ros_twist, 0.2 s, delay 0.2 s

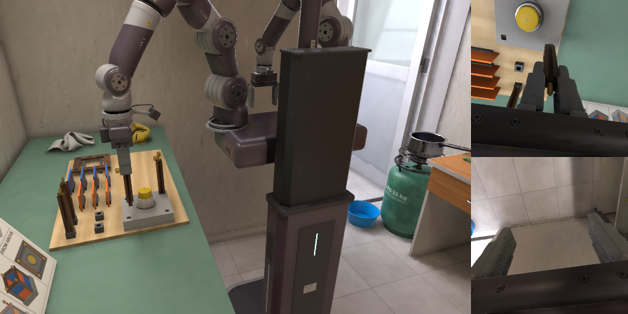R 343 -63 213, 0 0 -100, 0 100 0, 94. L -53 502 192, 0 1 -100, -100 0 0, 17. Base. Camera -858 496 563, 86 -31 -41, -34 -94 1

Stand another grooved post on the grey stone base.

right_twist: {linear: {x: 0.001, y: -0.002, z: 0.000}, angular: {x: 0.00, y: 0.00, z: 0.00}}
right_gripper: {position: 0.094}
left_twist: {linear: {x: -0.009, y: -0.173, z: -0.056}, angular: {x: 0.00, y: 0.00, z: 0.00}}
left_gripper: {position: 0.010}
cmd_vel: {linear: {x: 0.000, y: 0.000}, angular: {z: 0.00}}
